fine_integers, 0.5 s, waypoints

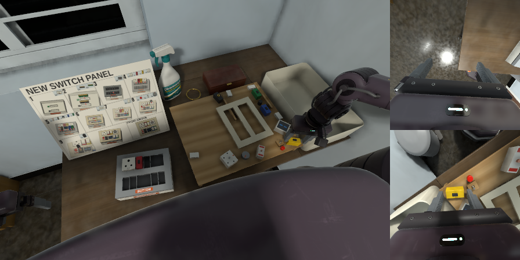R 276 -485 88, -1 0 -100, 47 88 0, 57. L 332 420 127, 0 0 -100, 0 -100 0, 110. Base. Head -20 60. Camera 115 -23 696, 47 -17 -87, -34 -94 0
27554,-48514,8758,-7674,-30399,22,5685,33211,42038,12710,31408,-2,-30,11000,0,0,0,-3482,10487

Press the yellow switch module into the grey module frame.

27642,-48533,7996,-7688,-30422,19,5685,33230,42028,12707,31409,-2,-33,11000,-24,2,-1,-3474,10487
